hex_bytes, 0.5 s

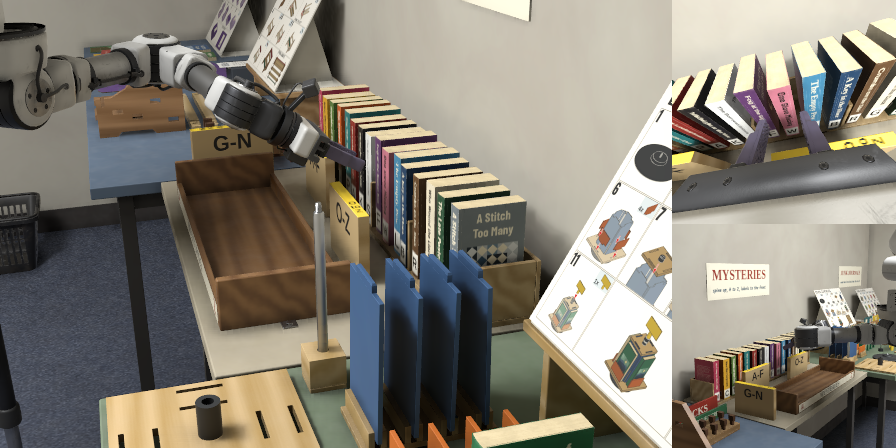R 17 466 1477, 84 50 22, 26 0 -97, 44. Base. Camera 630, -1 37 93, 100 2 0

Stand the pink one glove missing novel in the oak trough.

7FE806967800800800999800800800
